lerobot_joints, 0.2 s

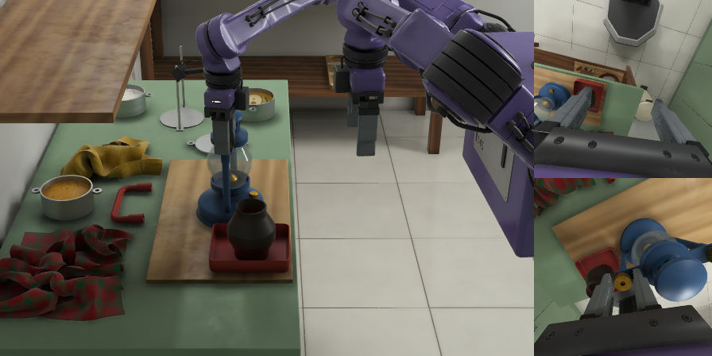R joints 123 40 50 87 -37 -90 -103, 562 -249 204, 0 0 -100, -26 -96 0, 33. L joints 135 18 78 108 102 99 -128, 343 -18 332, 0 0 -100, 0 100 0, 94. Torso joints 732. Base. Camera 569 1257 972, -5 -87 -49, -100 6 0
{"right_j1.pos": 123.2, "right_j2.pos": 40.1, "right_j3.pos": 50.2, "right_j4.pos": 87.2, "right_j5.pos": -36.8, "right_j6.pos": -90.5, "right_j7.pos": -103.0, "right_grip.pos": 35, "left_j1.pos": 135.2, "left_j2.pos": 18.4, "left_j3.pos": 78.3, "left_j4.pos": 107.8, "left_j5.pos": 101.8, "left_j6.pos": 98.9, "left_j7.pos": -128.3, "left_grip.pos": 100, "t1.pos": 732.5, "forward.pos": 0.0, "left.pos": 0.0, "turn_left.pos": 0.0}

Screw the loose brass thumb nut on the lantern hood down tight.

{"right_j1.pos": 121.2, "right_j2.pos": 41.2, "right_j3.pos": 53.2, "right_j4.pos": 87.3, "right_j5.pos": -38.2, "right_j6.pos": -92.4, "right_j7.pos": -118.9, "right_grip.pos": 35, "left_j1.pos": 135.2, "left_j2.pos": 18.4, "left_j3.pos": 78.3, "left_j4.pos": 107.8, "left_j5.pos": 101.8, "left_j6.pos": 98.9, "left_j7.pos": -128.3, "left_grip.pos": 100, "t1.pos": 732.5, "forward.pos": -0.2, "left.pos": 0.0, "turn_left.pos": 0.0}
